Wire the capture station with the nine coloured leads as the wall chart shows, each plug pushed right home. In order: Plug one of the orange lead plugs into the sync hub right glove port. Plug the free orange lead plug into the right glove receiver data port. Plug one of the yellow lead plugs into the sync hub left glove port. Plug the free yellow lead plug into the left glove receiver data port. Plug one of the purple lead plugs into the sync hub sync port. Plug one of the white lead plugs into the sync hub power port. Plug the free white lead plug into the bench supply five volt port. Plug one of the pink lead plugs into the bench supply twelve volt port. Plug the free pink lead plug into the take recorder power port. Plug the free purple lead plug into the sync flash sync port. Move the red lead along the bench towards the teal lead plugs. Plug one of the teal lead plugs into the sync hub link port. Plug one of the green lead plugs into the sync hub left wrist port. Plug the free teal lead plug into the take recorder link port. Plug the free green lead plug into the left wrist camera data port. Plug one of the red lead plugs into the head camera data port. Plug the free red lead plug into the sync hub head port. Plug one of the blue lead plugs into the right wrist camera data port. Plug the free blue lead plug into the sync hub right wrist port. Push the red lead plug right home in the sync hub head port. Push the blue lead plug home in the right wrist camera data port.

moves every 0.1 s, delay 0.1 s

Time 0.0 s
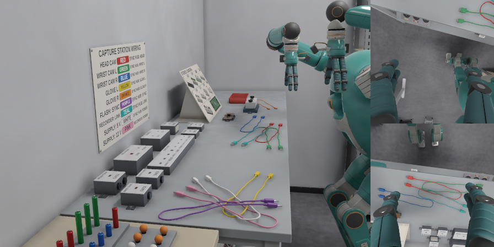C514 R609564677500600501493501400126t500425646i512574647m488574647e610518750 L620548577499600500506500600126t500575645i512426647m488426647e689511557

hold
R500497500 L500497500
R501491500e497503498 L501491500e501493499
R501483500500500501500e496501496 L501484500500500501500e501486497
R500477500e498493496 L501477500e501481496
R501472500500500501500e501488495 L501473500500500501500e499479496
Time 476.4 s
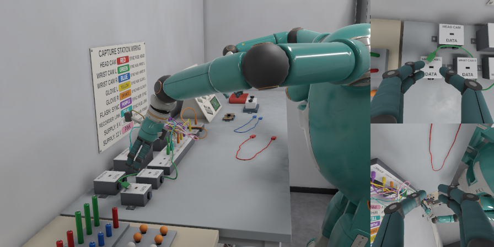C514 R542567647493567426592475469023t500479645i512519647m488519647e619514686 L457588502462591514533500594030t500524645i512477646m488477647e531519447

L487500504486521493500
L488500505487521493500
L489502504487520493500
L490504504488518494500
L492509503492513496500
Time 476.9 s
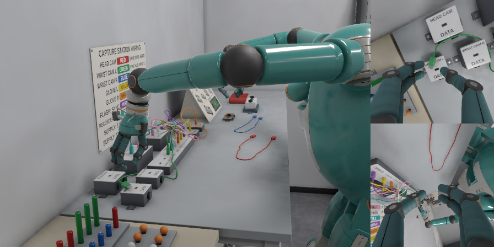C514 R542567647493567426592475469023t500479645i512519647m488519647e619514686 L451589504481598502567512573031t500525645i512477647m488477647e523520465

L495513501495507498500
L498514500
L500510500
L500505500
hold
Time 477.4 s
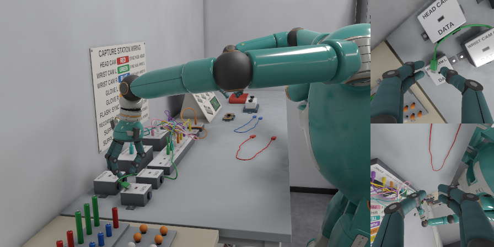C514 R542567647493567426592475469023t500479645i512519647m488519647e619514686 L449595504484599498574514565031t500525645i512477647m488477647e521524469

L500500500
hold
L500501500
L500504500
L500507500
L500510500
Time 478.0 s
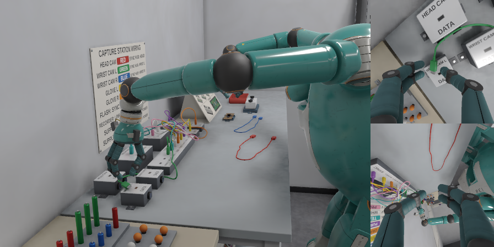C514 R542567647493567426592475469023t500479645i512519647m488519647e619514686 L449597504484599498574514566031t500525645i512477647m488477647e521524469

L500512501
L500511501
L500509500
L500507500
L500505501
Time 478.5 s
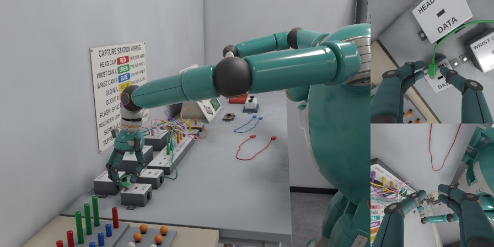C514 R542567647493567426592475469023t500479645i512519647m488519647e619514686 L449603504484599497574514566031t500525645i512477647m488477647e521527470

L500503501
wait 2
L500501499t500496500i500505500m500505500
hold
Lt500496500i500505500m500505500
Lt500496500i500505500m500505500
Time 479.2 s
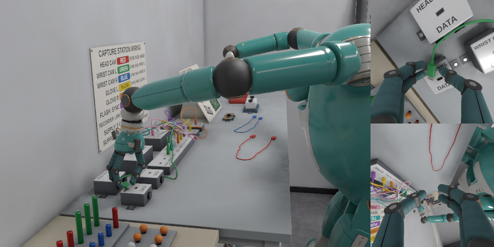C514 R542567647493567426592475469023t500479645i512519647m488519647e619514686 L449603505484599498574514565023t500521645i512480647m488480647e521528470

Lt500496500i500505500m500505500
Lt500496501i500505500m500505500
Lt500496501i500505500m500506500
Lt500498500i500505500m500501500
Lt500501500i500505500
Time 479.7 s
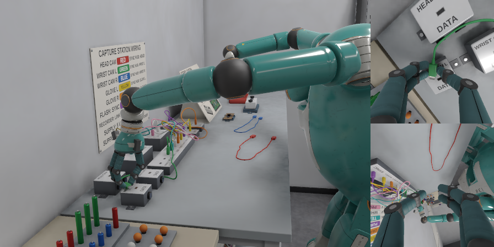C514 R542567647493567426592475469023t500479645i512519647m488519647e619514686 L449603504484599497574514566013t500517646i512487647m488486647e521528470

Lt500493497i500504498m500506497
L500499500
L500496500m500506498
L500492500
L501489500i500503499
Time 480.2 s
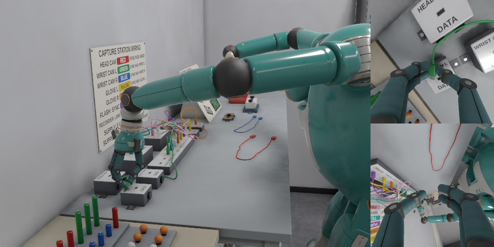C514 R542567647493567426592475469023t500479645i512519647m488519647e619514686 L449602504484599497574514566007t500513645i512489646m488489646e521527470

L503485500t500496499i500504499
L505481499t500495498i500505498m500504499
L506480498t500494498i500506498m500505499
L506483498t500493497m500506498
L503489498t500492497i500507497
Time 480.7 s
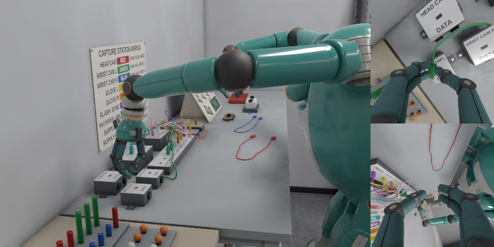C514 R542567647493567426592475469023t500479645i512519647m488519647e619514686 L451592504483599497574514566007t500513644i512489646m488489646e522521466

L501495499t500492497i500508497m500507497
Lt500491497i500509496m500508497
Li500510496m500509497
Lt500490496i500511495m500510496
L502497501t500489495i500512495m500511495
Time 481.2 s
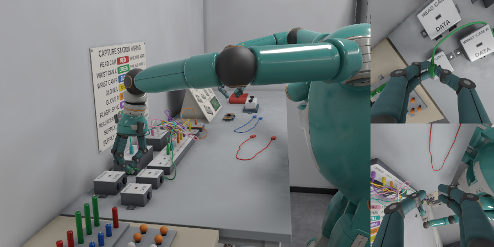C514 R542567647493567426592475469023t500479645i512519647m488519647e619514686 L452590504484599498574514566006t500512644i512489646m488489647e522520465

L504492503500499499500
L508482505501496499500
L514472508501494500500
L517466510501493500500
L518464511501492499500
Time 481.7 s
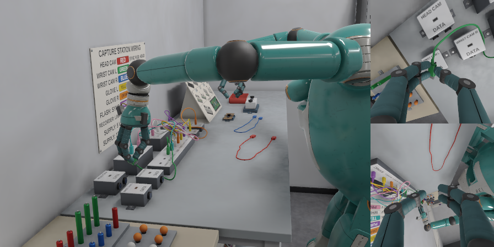C514 R542567647493567426592475469023t500479645i512519647m488519647e619514686 L456581507484599498570513570005t500511644i512489647m488489647e524514463

L521466512501492498500t500489495i500513494m500512495e504479497
L525471513501492499500
L532481514501491499500
L539493515502491498500
L544500516502491499500
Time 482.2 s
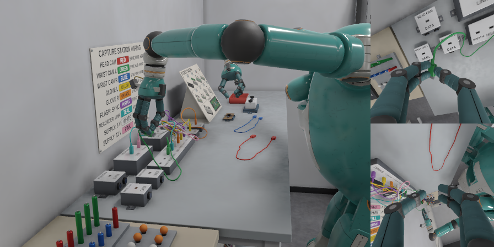C514 R542567647493567426592475469023t500479645i512519647m488519647e619514686 L471566515486599498558510581005t500511644i512489647m488489647e526506459

L546502517501491499500
L547503518501491498500
L547504518502491498500
L547504517502491499500
L547504517502491499500e499495506
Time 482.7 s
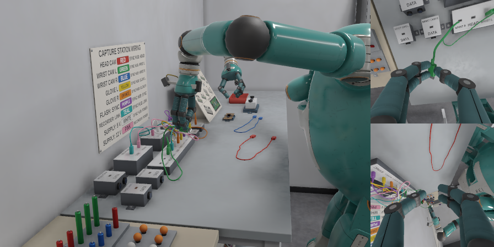C514 R542567647493567426592475469023t500479645i512519647m488519647e619514686 L496567526488599499543506590005t500511644i512489647m488489647e527505458

L545507516501491498500
L542512515501491498500
L538519512502492499500
L534524510502494499500
L532527509501494499500
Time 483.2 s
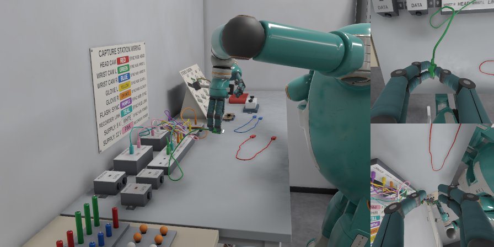C514 R542567647493567426592475469023t500479645i512519647m488519647e619514686 L521576536489599500528503596005t500511644i512489647m488489647e525507463

L532528509501494499500t500490496i500514493
L532529509501495499500
L531529509501495499500e493517520
L531529509501494499500
L531528509501494499500
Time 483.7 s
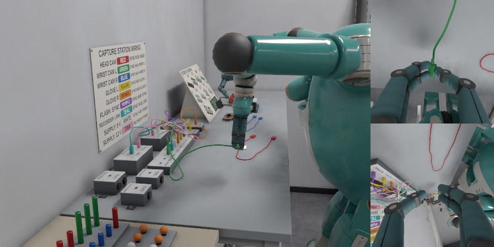C514 R542567647493567426592475469023t500479645i512519647m488519647e619514686 L536590541491600500518502598005t500512644i512489646m488489647e520517474

L529527508501495499500
L526526506502496499500
L520524504501497500500
L513522502
L507519500
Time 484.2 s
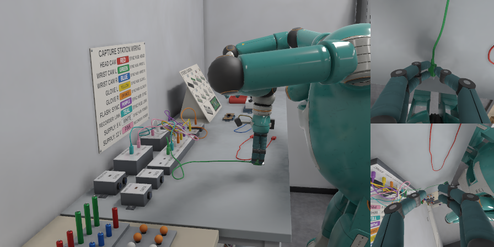C514 R542567647493567426592475469023t500479645i512519647m488519647e619514686 L550605546491600501511500599005t500512644i512489646m488489647e519530483

L505516499
L503512500
L501508500
hold
L501501500
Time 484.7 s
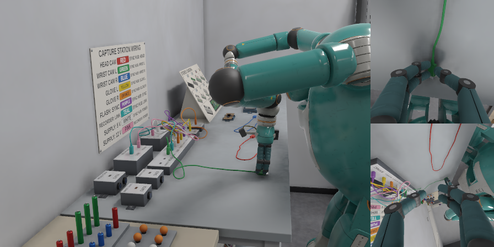C514 R542567647493567426592475469023t500479645i512519647m488519647e619514686 L552612545491600501511500599005t500512644i512489646m488490647e520534484

hold
hold
Lt500492497i500511495m500509496
Lt500497500i500504499m500503499
Lt500501500i500499500m500499500
Lt500502500i500498500m500498500
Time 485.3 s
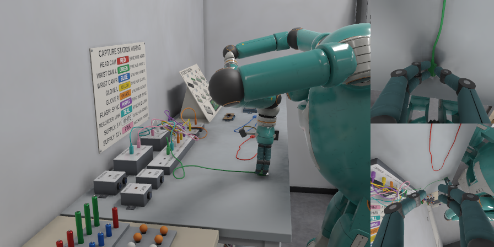C514 R542567647493567426592475469023t500479645i512519647m488519647e619514686 L552612546491600501511500599007t500513645i512489647m488489647e520535484

Lt500503499i500496500m500496500
Lt500504500i500495500m500495500
Lt500508500i500492500m500489500
Lm500492500
Lm500495500
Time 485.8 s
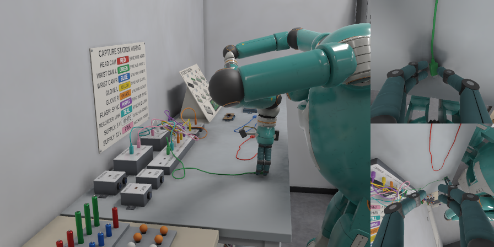C514 R542567647493567426592475469023t500479645i512519647m488519647e619514686 L552612545491600501511500599023t500521645i512481646m488480646e520535484

hold
Lt500500501
hold
hold
hold
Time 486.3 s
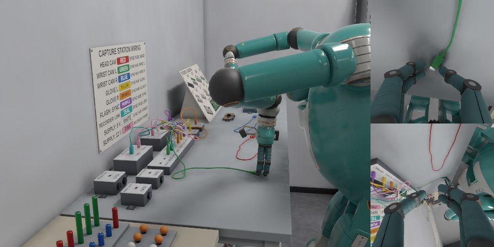C514 R542567647493567426592475469023t500479645i512519647m488519647e619514686 L552612545491600501511500599026t500522646i512479647m488479646e520535484

hold
L500497500
L499494500500499499500e498493499
L499492500499498497500e498490498
L498492500498498493500
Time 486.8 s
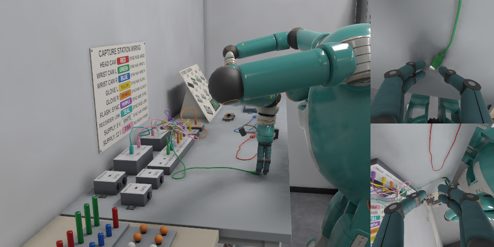C514 R542567647493567426592475469023t500479645i512519647m488519647e619514686 L552610545493600500509500600026t500522646i512479647m488479646e519532484

L496493501496495486500
L495495501494492480500
L494496502493491477500
L494497503493491476500
L494497503493491476500
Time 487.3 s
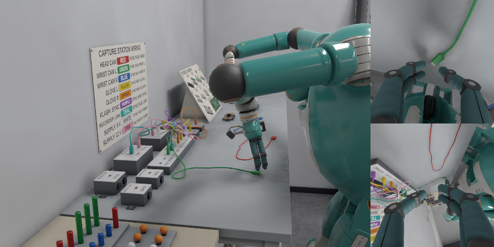C514 R542567647493567426592475469023t500479645i512519647m488519647e619514686 L550607546535593493495509599026t500522646i512479647m488479646e520532480

L495497502493491476500
L495497502493491476500
L495497502493491476500
L496498501494493480500
L497499501496495486500
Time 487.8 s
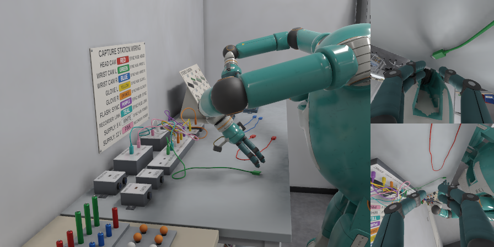C514 R542567647493567426592475469023t500479645i512519647m488519647e619514686 L548605547569572493487522597026t500522646i512479647m488479646e521541482

L499499500498497493500
L500499500499499498500
L500500500
hold
L500501500500501500500
L499501502500505500500
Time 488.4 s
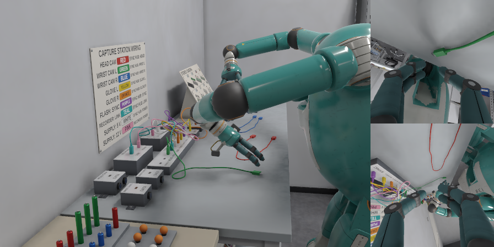C514 R542567647493567426592475469023t500479645i512519647m488519647e619514686 L548604547574567493486525596026t500522646i512479647m488479646e521543483

L498501504500511501500
L497501507500518501500
L496501509500523500500
L496501509499525500500
L497501508499524501500e504491541
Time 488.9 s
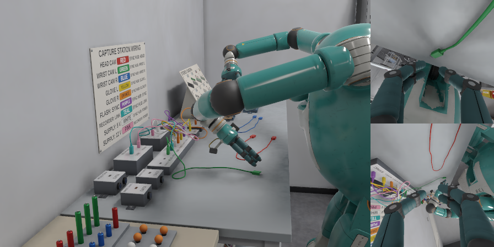C514 R542567647493567426592475469023t500479645i512519647m488519647e619514686 L546605549569567472516524596026t500522646i512479647m488479646e522543500

L498501507500520501500e503487534
L498501504500514500500e503491523
L499501502500507500500
hold
L500500500
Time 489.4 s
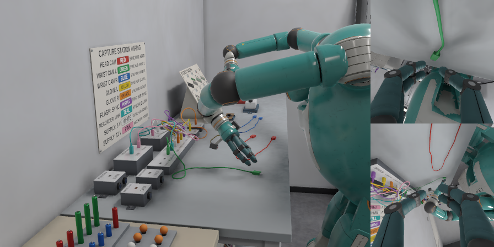C514 R542567647493567426592475469023t500479645i512519647m488519647e619514686 L545605552558567454541525588026t500522646i512479647m488479646e522539511

L500500500500500500500
L500501500t500499500
L502504499i500501500m500501500
L503509499
L504513499500501500500
L504515499
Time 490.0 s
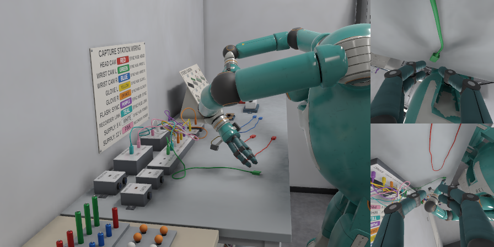C514 R542567647493567426592475469023t500479645i512519647m488519647e619514686 L546608551558567454541525588024t500521646i512480647m488479646e523541511

L503513499
L501510499
L501508500
L501506500
hold
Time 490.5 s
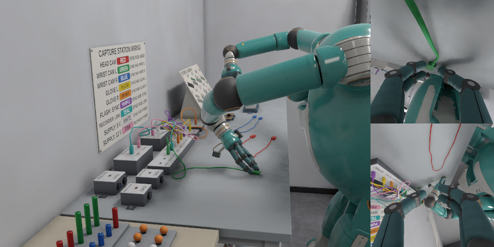C514 R542567647493567426592475469023t500479645i512519647m488519647e619514686 L547613551558567454542524587021t500518645i512480646m488480646e524544512

L500505498t500504501
hold
Lt500505502
Lt500500502i500504500m500504500
Lt500499501i500505500m500505500
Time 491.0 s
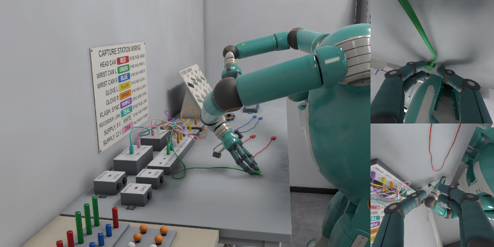C514 R542567647493567426592475469023t500479645i512519647m488519647e619514686 L547613552558567454542524588020t500518644i512481647m488480646e524544512

Lt500498501i500505500
Lt500497501i500505500m500505500
Li500505500m500505500
Lt500502501i500502500m500505500
Li500499500m500505500
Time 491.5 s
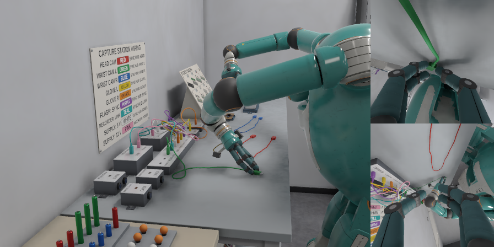C514 R542567647493567426592475469023t500479645i512519647m488519647e619514686 L547613551558567453542525587011t500514645i512485647m488488647e524544512

Lm500505500
Lm500505500
Lm500505500
Lt500499500i500501500m500501499
Lt500496499i500504499m500502498
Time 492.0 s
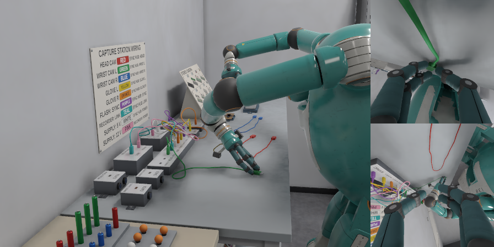C514 R542567647493567426592475469023t500479645i512519647m488519647e619514686 L547613551558567453542525587008t500514645i512484646m488494646e524544512

Lt500492497i500507498m500504497
hold
Li500507498m500503499
L499500499
L499496498
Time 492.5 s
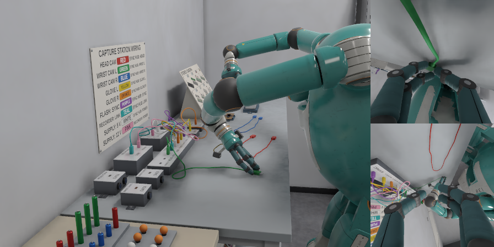C514 R542567647493567426592475469023t500479645i512519647m488519647e619514686 L547613551558567453542525587004t500512644i512485646m488498644e524544512

L496487496502499502500i500508498m500501500
L492479494503499504500t500497499i500507498m500499501
L484476487505498509500t500500501i500505499m500497502
L475477479508496514500
L467478472511495519500t500499500
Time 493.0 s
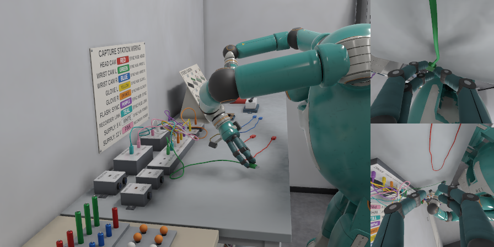C514 R542567647493567426592475469023t500479645i512519647m488519647e619514686 L540603545549578461535524591006t500514645i512485646m488496645e519533499

L463479469513494521500t500496499m500500499
L462479468513494522500
L461480468513494523500
L461480468513494523500
L461481467513494522500
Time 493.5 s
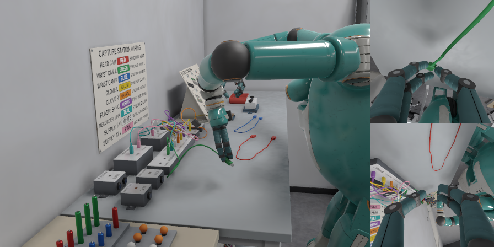C514 R542567647493567426592475469023t500479645i512519647m488519647e619514686 L516591525508599487514512598005t500513645i512485647m488496644e522515465

L460483467512494522500
L460485467512494523500e528484449
L459487467513494523500m500500501
L459489467513495522500
L459492469513495521500
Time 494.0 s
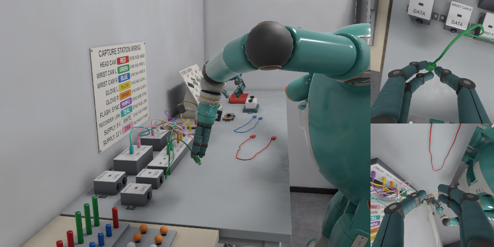C514 R542567647493567426592475469023t500479645i512519647m488519647e619514686 L496584508469595506502495600005t500513645i512485647m488496645e539508438

L459495472512494520500
L462503482510495517500t500496498i500505498
L466512492508496515500t500495498i500506498m500501499
L470518501506497511500t500496499m500501500
L474521506505498508500t500496498e489516508
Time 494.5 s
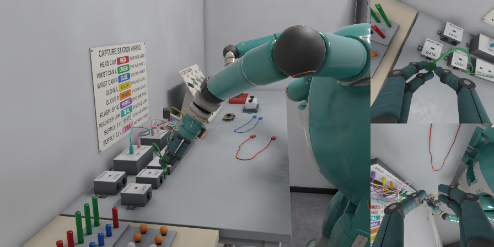C514 R542567647493567426592475469023t500479645i512519647m488519647e619514686 L475586499440579516498479598005t500513645i512485647m488497645e546513431

L482517506503499506500
L489511504502499504500
L495505502t500497499
Li500505498m500499500
hold
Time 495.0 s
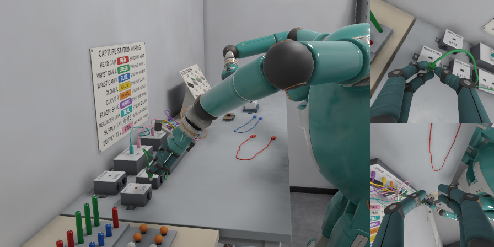C514 R542567647493567426592475469023t500479645i512519647m488519647e619514686 L469591500435574517498476597005t500513645i512485647m488497645e543517433

hold
L495503502501499502500i500505499
L489505504503498504500
L483507506504497506500
L480508506505497508500
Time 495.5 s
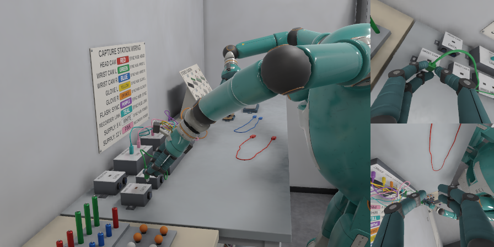C514 R542567647493567426592475469023t500479645i512519647m488519647e619514686 L465593502431570518497473596005t500513645i512485647m488496645e541521435

L483510506504498507500
L489509504503498505500
L495508502
L498508500
L500507500
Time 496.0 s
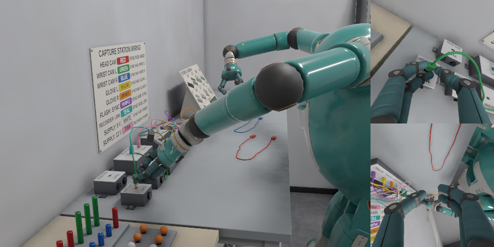C514 R542567647493567426592475469023t500479645i512519647m488519647e619514686 L459598503425564519497469595005t500513645i512485647m488496645e539528437

L501506500
L500504500
L500504500i500506498m500501500
Li500505498
Lt500496499i500506498
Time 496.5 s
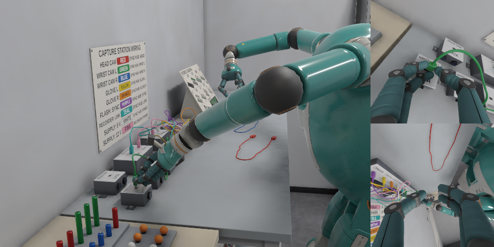C514 R542567647493567426592475469023t500479645i512519647m488519647e619514686 L459599503425563519497469595005t500513645i512485647m488497645e539530437

Lt500495498m500501499
Lt500494498i500507498m500502499
Lt500492497i500508497m500503499
L500499500i500509497m500503499
L501495500
L505491498
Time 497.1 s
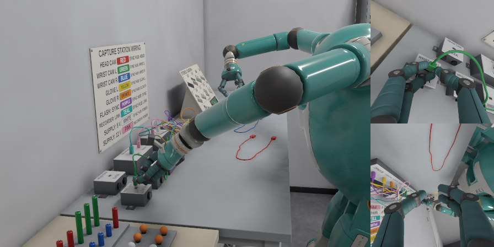C514 R542567647493567426592475469023t500479645i512519647m488519647e619514686 L459599503425564519497469595002t500512645i512485647m488500644e539529437

L510488497t500497499i500507498m500498501e504488494
L516489496t500498499i500506498m500497501
L519490494
L518491493
L514493495
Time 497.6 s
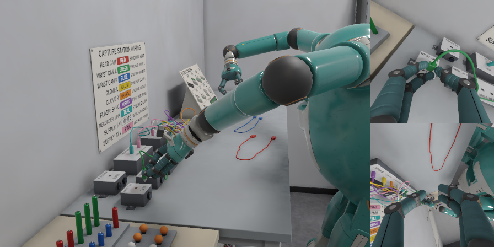C514 R542567647493567426592475469023t500479645i512519647m488519647e619514686 L468593501425564519497469595005t500513645i512485647m488497645e544524432

L508497498
hold
L500500500
hold
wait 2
L495502502499500501500
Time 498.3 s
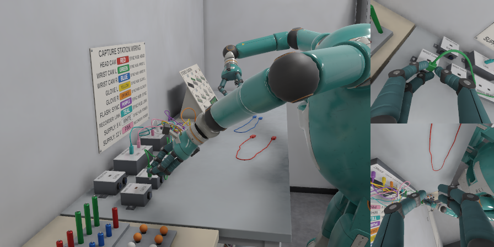C514 R542567647493567426592475469023t500479645i512519647m488519647e619514686 L470592500425564519497469595005t500513645i512485647m488497645e545523431

L490504503499501502500
L484507504498501502500
L481509505498501502500
L482509505498501503500
L486508504498501503500
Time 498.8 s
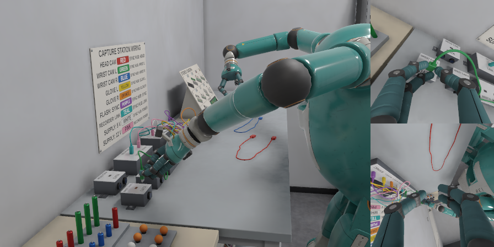C514 R542567647493567426592475469023t500479645i512519647m488519647e619514686 L461596502423561518500472596005t500513645i512485647m488497645e541528435

L492508502
L497508500
L500507500
L500505500
L500504500e502508499
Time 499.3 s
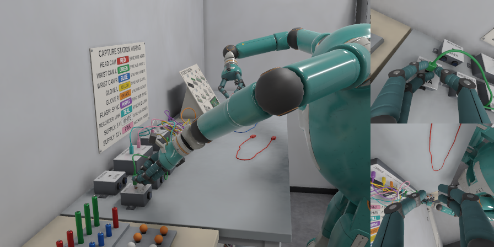C514 R542567647493567426592475469023t500479645i512519647m488519647e619514686 L459600503422560517501473596005t500513645i512485647m488497645e540531437

Le503508498
L499503500t500496499
Lt500495498i500507498m500501500
Lt500494498
L500502499t500493497i500508497m500502499
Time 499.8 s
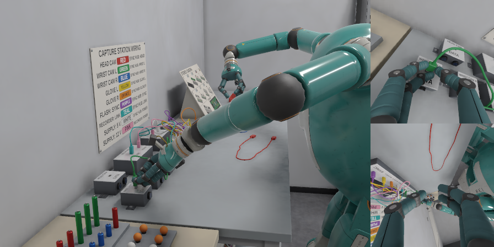C514 R542567647493567426592475469023t500479645i512519647m488519647e619514686 L459600503422560517501473596004t500513645i512486647m488497645e540533436

L501502498t500492497m500503499
Lt500491497i500509497
L501501500m500502499
L501501500
L501501501
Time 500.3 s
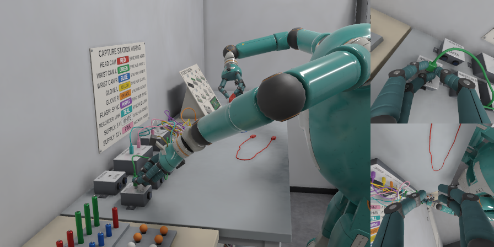C514 R542567647493567426592475469023t500479645i512519647m488519647e619514686 L459600503422560517501473596002t500512645i512485647m488500644e540533436

L500501501
L499501501
hold
L499501500
L498502500
